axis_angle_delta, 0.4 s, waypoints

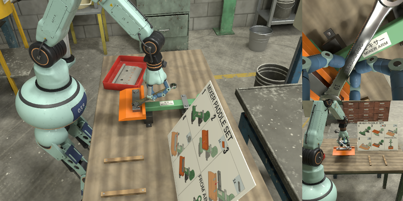R 455 -27 102, 0 0 -100, 73 -68 0, 15, tips 0 -22 134, 9 8 130, -8 9 129. Base. Camera 683 -880 783, -22 75 -62, 97 24 -4

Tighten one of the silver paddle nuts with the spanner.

position: 1.0 -0.9 0.1; rotation: -0.05 -0.11 -0.99 5.6; gripper: 0.0; thumb: 0.0 1.1 -0.5; index: -0.1 -0.3 -0.2; middle: -0.1 -0.5 -0.2
base: 0.0 0.0 0.0
